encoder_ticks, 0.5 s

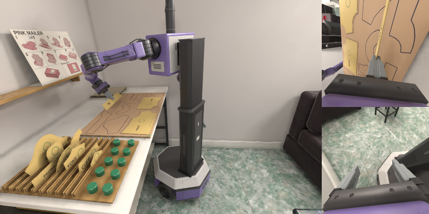R joints 17 6 -5 35 42 -32 -33, -78 -293 466, -65 14 -75, -1 98 19, 94. L joints 75 72 83 98 -35 -108 -2, 371 334 902, -49 -28 -83, 71 42 -56, 1. Torso joints 815. Base. Camera -599 924 1286, 59 -70 -41, -78 -62 -7
2246,2113,1990,2443,2531,1680,1674,94,2902,2866,2988,3164,1651,814,2020,1,815,0,0,2048

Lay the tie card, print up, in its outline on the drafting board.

2243,2113,1989,2438,2531,1678,1676,94,2882,2527,2997,2824,1795,744,2055,0,816,0,0,2048
